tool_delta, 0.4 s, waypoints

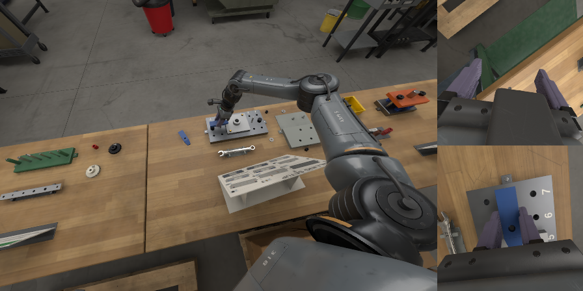R -3 690 504, -34 94 -7, -20 0 98, 32. L -458 658 -261, -34 94 6, -81 -32 50, 94. Base. Head -41 63. Camera 778, 0 89 45, 100 0 0

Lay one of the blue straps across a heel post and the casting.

R497501509500500500489 L500500500 E501500
